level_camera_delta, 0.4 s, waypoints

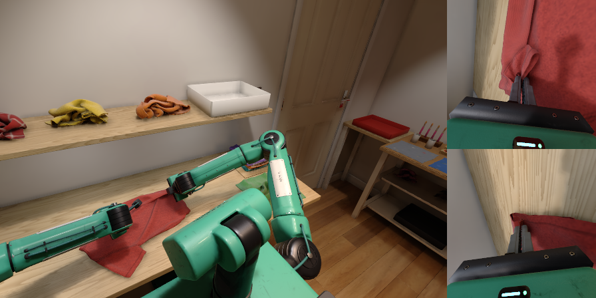R -201 725 810, -44 72 53, 46 69 -56, 3. L -399 718 599, -50 72 48, 53 69 -49, 4. Base. Camera 757, 3 51 86, 100 -7 0

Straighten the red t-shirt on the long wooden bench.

R503503496500500500503 L507505489500499500502 B500500500
